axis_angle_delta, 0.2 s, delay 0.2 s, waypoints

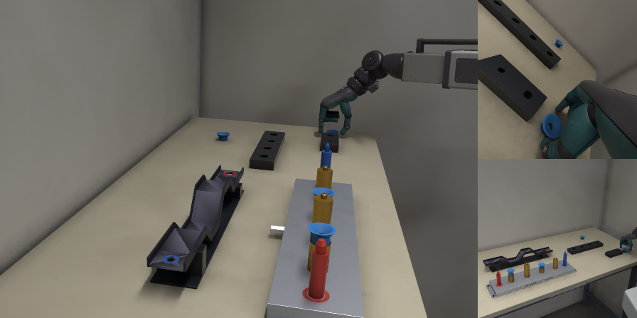R 706 -45 844, 1 0 -100, 87 50 0, 30, tips 15 13 122, 15 79 123, 6 37 87, -9 31 78, -18 32 70. Base. Camera 122 1294 1214, 54 -78 -32, -81 -58 4

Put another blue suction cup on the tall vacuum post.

position: -0.1 0.1 -0.8; rotation: -0.80 -0.53 0.28 0.1; gripper: 2.6; thumb: 0.0 0.2 0.0; index: 0.0 -0.5 0.0; middle: 0.0 0.0 0.0; ring: 0.0 0.0 -0.1; little: 0.0 0.0 0.0
